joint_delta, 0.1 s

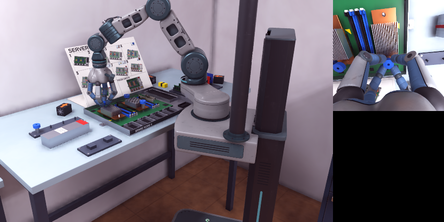R joints 50 -67 26 100 0 54 3, 546 -13 64, 0 0 -100, 97 24 0, 21, tips 0 -20 157, 20 0 157, 0 20 157, -19 0 158. Torso joints 582. Base. Camera -149 1160 584, 30 -87 -39, -95 -32 0

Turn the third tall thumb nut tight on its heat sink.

R487515495507498499789486t500508496i485500493m500487494r516500492 B500500500
